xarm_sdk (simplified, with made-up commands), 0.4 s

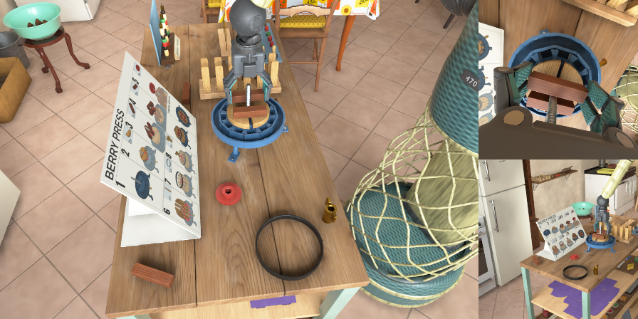R 659 -277 131, 0 0 -100, -98 21 0, 93. Base. Camera 908 414 726, -19 -61 -77, -95 32 -1
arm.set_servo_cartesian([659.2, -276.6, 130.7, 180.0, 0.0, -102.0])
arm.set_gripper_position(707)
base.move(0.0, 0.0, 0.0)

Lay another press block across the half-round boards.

arm.set_servo_cartesian([659.9, -273.6, 112.2, 179.9, 0.0, -102.0])
arm.set_gripper_position(821)
